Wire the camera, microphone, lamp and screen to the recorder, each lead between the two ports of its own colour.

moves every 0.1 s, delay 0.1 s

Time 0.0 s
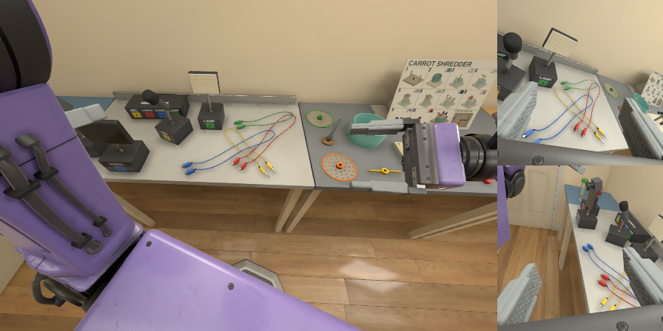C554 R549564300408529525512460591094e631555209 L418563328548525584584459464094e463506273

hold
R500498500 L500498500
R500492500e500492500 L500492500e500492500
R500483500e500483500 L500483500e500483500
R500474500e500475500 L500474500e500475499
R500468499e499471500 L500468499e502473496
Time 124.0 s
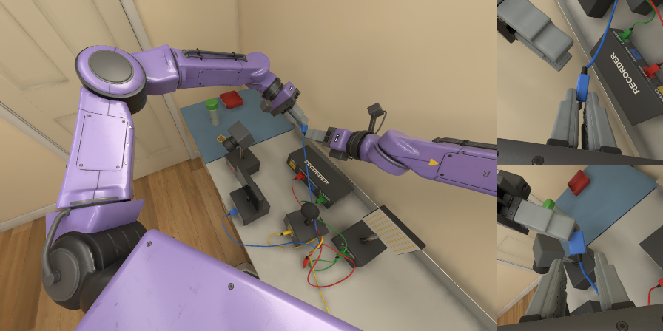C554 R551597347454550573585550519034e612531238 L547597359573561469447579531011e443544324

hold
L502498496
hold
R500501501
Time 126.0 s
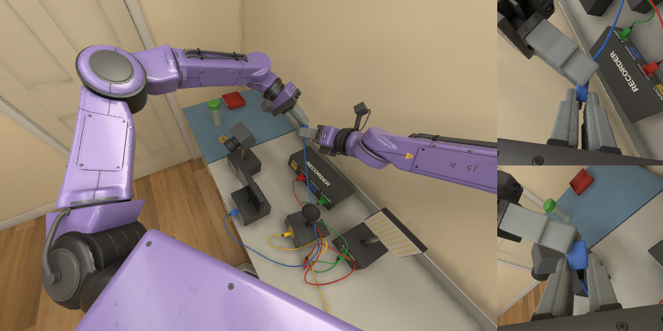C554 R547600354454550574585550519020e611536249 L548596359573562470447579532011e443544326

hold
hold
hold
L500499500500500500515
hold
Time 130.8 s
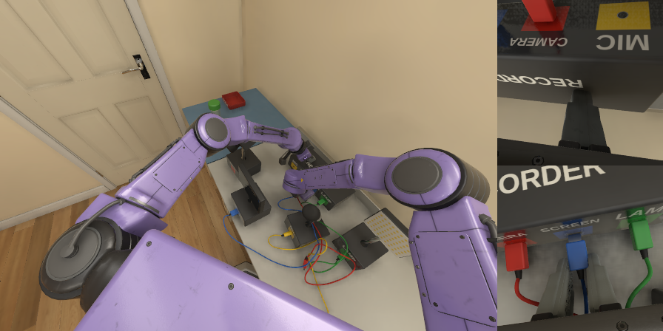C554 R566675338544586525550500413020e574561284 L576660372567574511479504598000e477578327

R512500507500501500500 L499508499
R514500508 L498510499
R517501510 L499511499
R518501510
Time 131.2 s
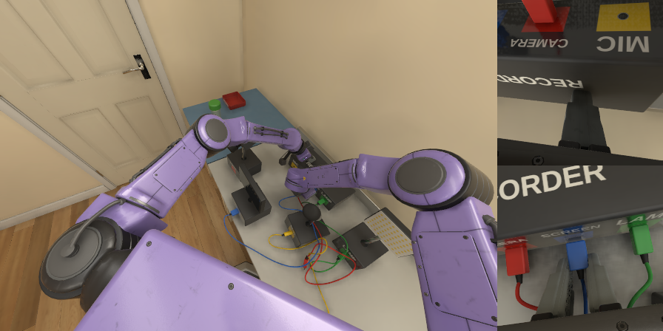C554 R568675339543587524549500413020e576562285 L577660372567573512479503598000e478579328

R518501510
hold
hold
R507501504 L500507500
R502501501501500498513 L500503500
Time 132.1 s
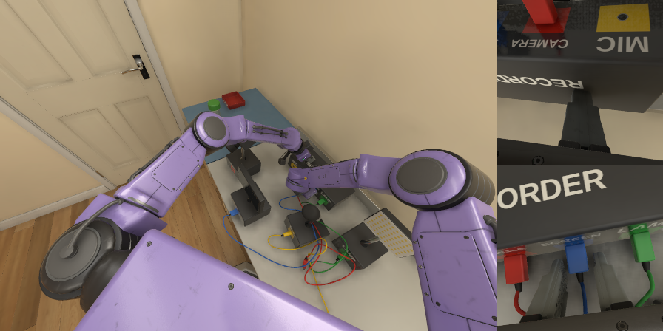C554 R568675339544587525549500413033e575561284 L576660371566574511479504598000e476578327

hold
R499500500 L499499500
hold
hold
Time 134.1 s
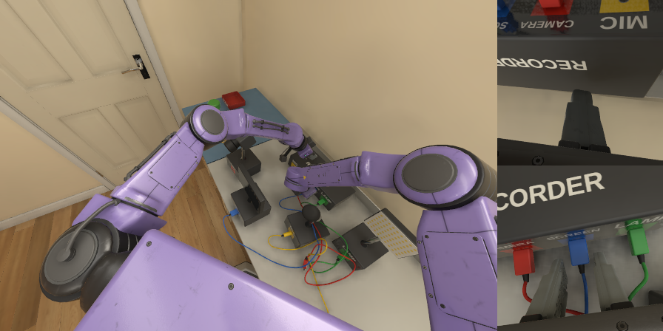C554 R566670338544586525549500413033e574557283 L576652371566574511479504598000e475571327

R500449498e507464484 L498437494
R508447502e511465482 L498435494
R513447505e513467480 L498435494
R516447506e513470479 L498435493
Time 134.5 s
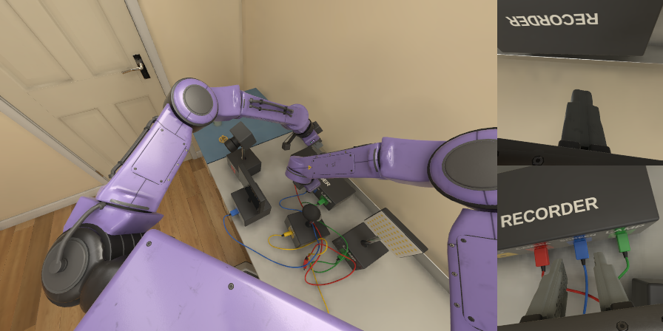C554 R566651338544586525549501413033e577542276 L575629369566574511479504598000e471552325

R516447507e513472478 L497435493
R515448506e512475478 L497436493
R515450506e511477479 L497438494
R513456505e509481482 L498444494
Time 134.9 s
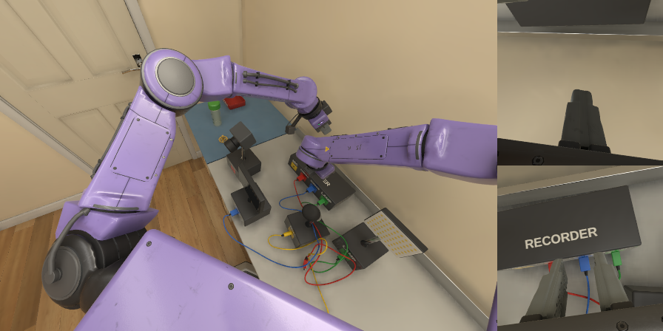C554 R571635340544586525549501413033e580534271 L574609367566574512479504598000e468542322

R512463505e506485485 L498452496
R508476503 L499469497
R504488502
L500496500
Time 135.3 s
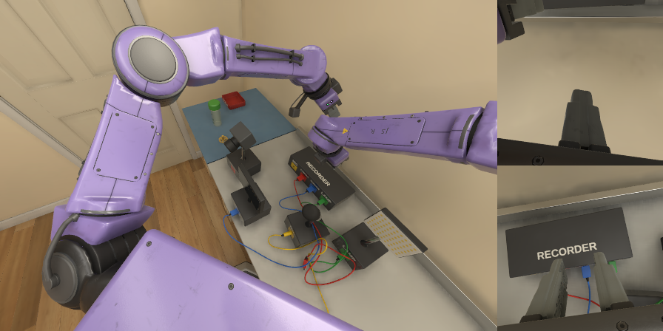C554 R575622341544586525549501413033e583529265 L573592366566574511479504598000e466535318

hold
hold
hold
hold
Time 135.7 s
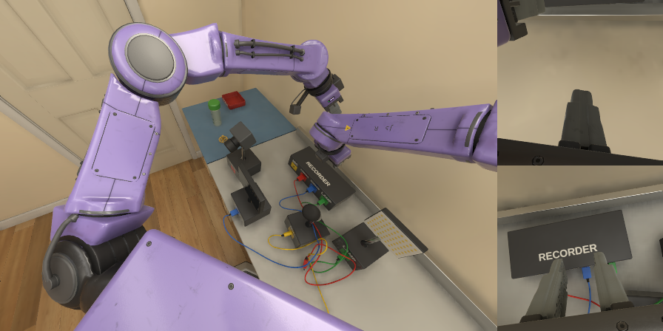C554 R575621341544586525549500413033e583528264 L573591366566574511479504598000e466535317

B497500498
B487500492
B473500484
B459500480
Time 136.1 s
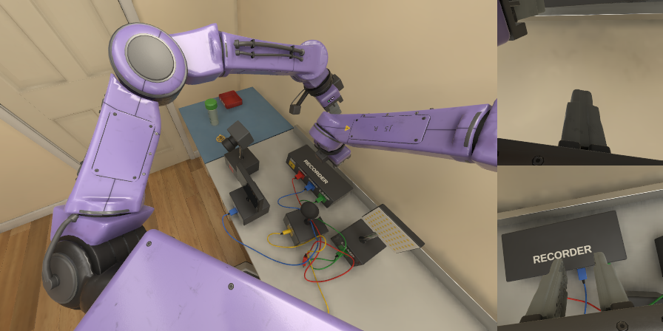C554 R575622341544586524549500413033e583528265 L573592365566574511479505598000e465535316

B447500478
L498495493 B439500472
R498497497 B435500467
B436500465
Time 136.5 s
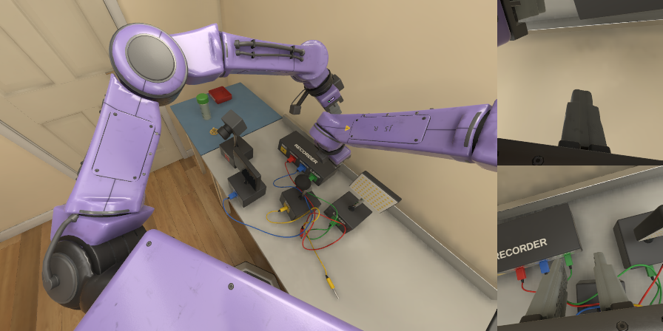C554 R575621341544586525549500413033e584529269 L574591366566574511479504598000e466535321

B440500465
B448500469
B458499474
B471499482
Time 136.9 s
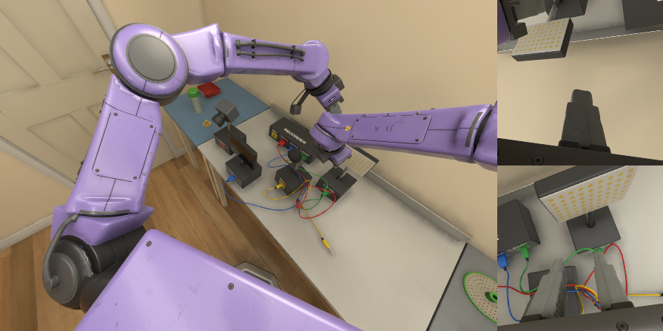C554 R575621342544586525549501413033e584528268 L574591366566574511479504598000e466535320

R499502503 L498502504 B486499491
hold
hold
R501502504
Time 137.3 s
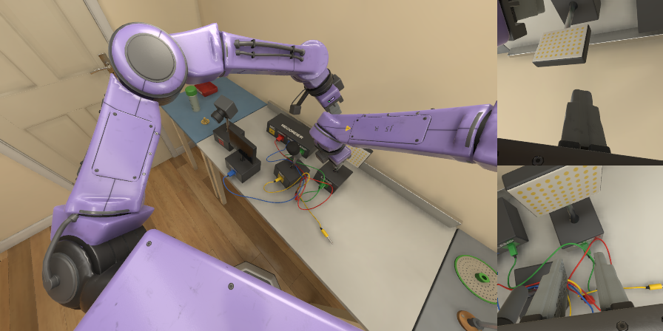C554 R575621341544586525549501413033e584528265 L574591366566574511479504598000e466535318

hold
hold
hold
hold
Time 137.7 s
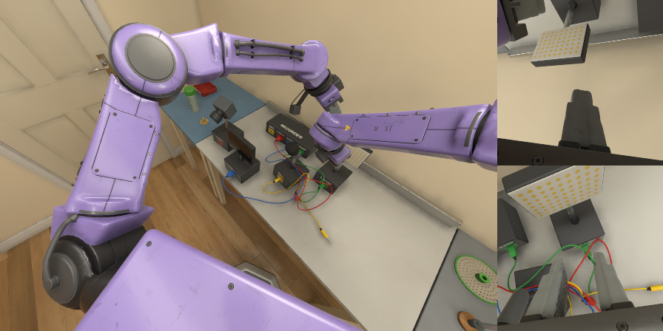C554 R575621342544586525549500413033e583529265 L573591366566574511479504598000e466535318

hold
hold
hold
hold
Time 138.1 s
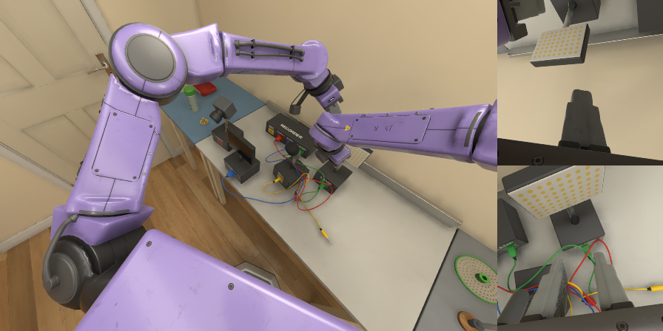C554 R575621341544586525549500413033e583528264 L573591366566574511479504598000e466535317

hold
R493507499500495500495 L496497497495495497534 B500500500
R486515498500490501500 L493495495490491494500
R478522496500484501500 L489492493486487492500
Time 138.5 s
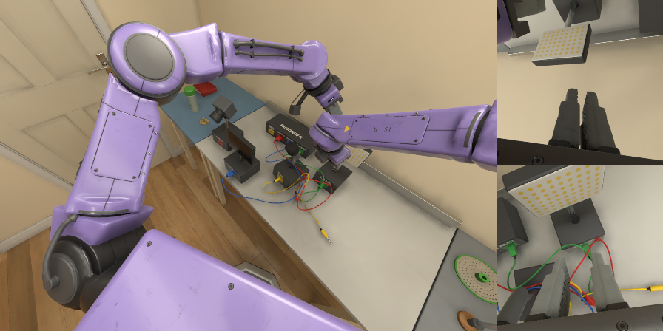C554 R574622341543586526551500414028e583529265 L573591365567573511477507597024e465535317

R474525494501482501500 L488491491485486492500
R472526494502480500500 L488491490484486492500
R472528494502480500500 L488492490484487492500
R472528494502480500500 L488492491483487492500
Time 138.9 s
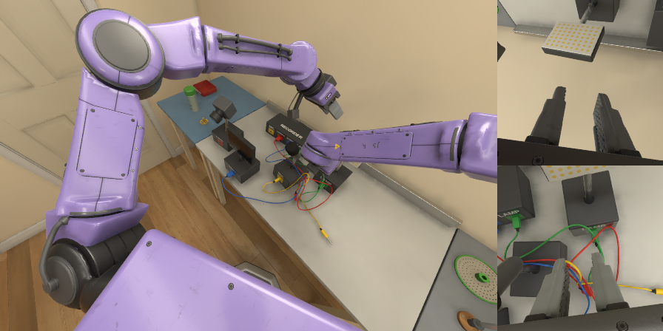C554 R566630340537586536568501427028e583530266 L569588362572568510463526589034e459531317

R472528494502480499500 L488492492483488492500
R472528494503480499500 L488491492483488492500
R472528494503480498500 L488491491483488492500
R472528494503480498500 L488491491483488492500
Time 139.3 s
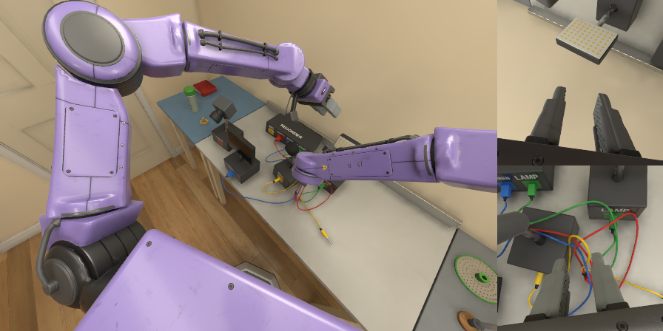C554 R556640337528585545583502445028e581533269 L565585359578563508454547576034e452529316

R472527494503480498500e484511512 L489491491482489492500
R472527494504480497500 L489492491482489492500
R472527494505481497500 L488492491482489493500
R473528494505481496500 L488491491482490493500
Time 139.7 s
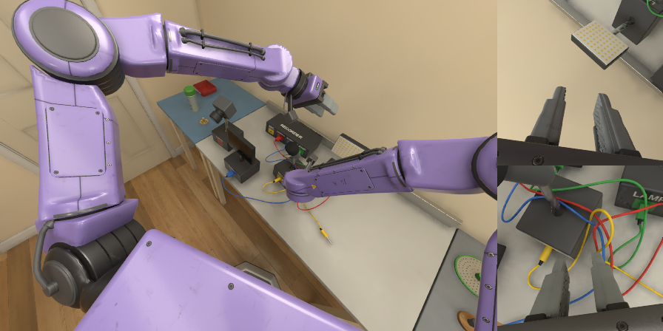C554 R547650336519582554594501466028e576537273 L561582356582557506451565557034e445529315

R476529495505481496500 L488491491481490493500
R483533497506481496500 L488492491481491492500
R490536499506483496500 L488491491481491493500
R495536500504488498500 L489491491481491493500
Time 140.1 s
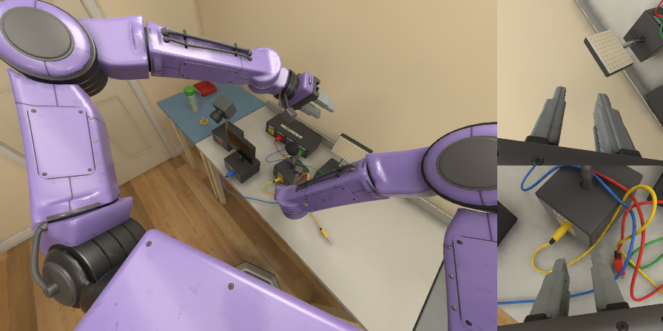C554 R539660334510577563599498487028e571544278 L557579353586550505451580535034e438529315

R499534500 L490492492481492494500
R503529497e509530509 L493495494487494495500
R506523494e512525506 L496497497493497497500
R511516489
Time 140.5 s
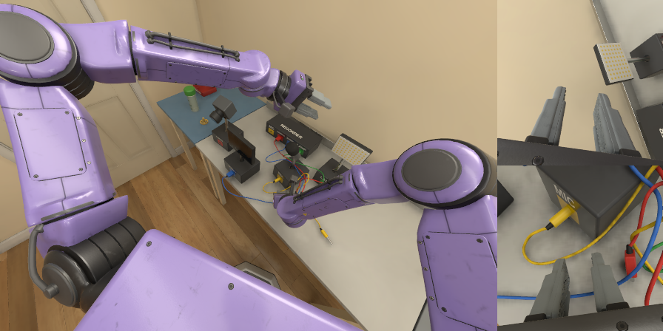C554 R539672333506576565600497495028e573557283 L554577351589545504455588514034e431530314

R516510484
R518505480
R519502479
R520500481
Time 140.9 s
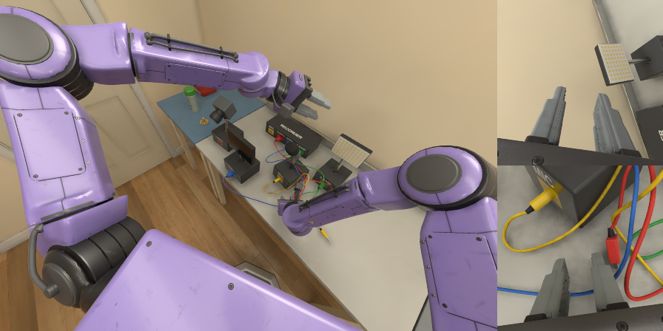C554 R544675329506576565600497495028e576559283 L553577351590544503456589514034e431530314

R521500483
R521500486
R520500489e511496495
R514500493
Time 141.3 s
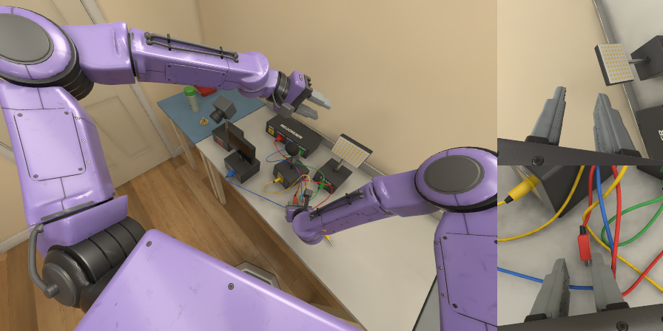C554 R551675323506576565600497495028e582557281 L553577351590544503456589514034e431530314

R508500496
R504500498500500499500
hold
hold
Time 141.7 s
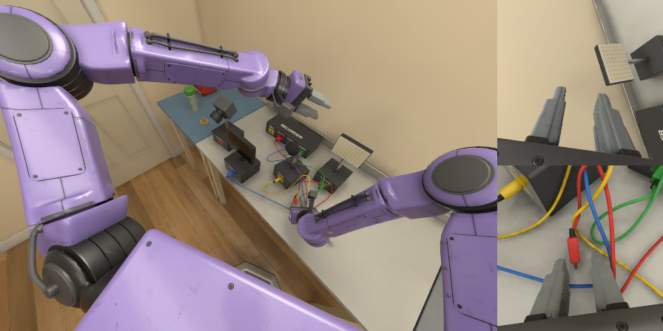C554 R554675322506575565600497495028e584556280 L554577351590544503456589514034e431530314

hold
hold
L501500499
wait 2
R500504501495502501500
R499507504491504502500
R498510506488505503500
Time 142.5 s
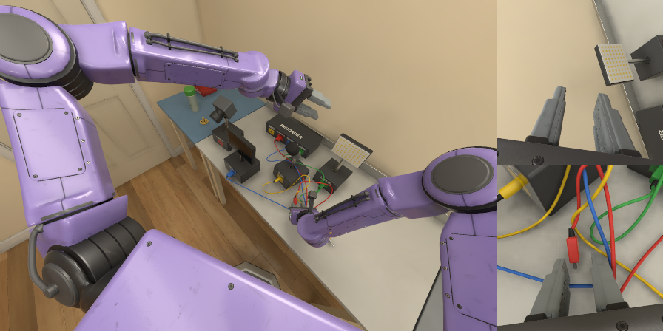C554 R553675322506576565600497495028e584556280 L554577351590544503456589514034e431530314

R497509506488505503500
R497506504491504502500
hold
R499501501
